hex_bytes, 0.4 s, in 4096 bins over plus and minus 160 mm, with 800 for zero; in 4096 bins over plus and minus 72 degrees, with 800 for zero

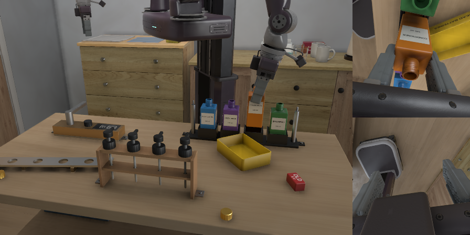R -441 191 1600, 0 100 0, -36 0 93, 94. L 237 304 911, -23 97 6, -23 1 -97, 48. Base. Camera 453, -1 38 93, 100 2 0

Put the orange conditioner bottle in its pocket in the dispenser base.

8008008008008008000008167F18607F9802802899800800800
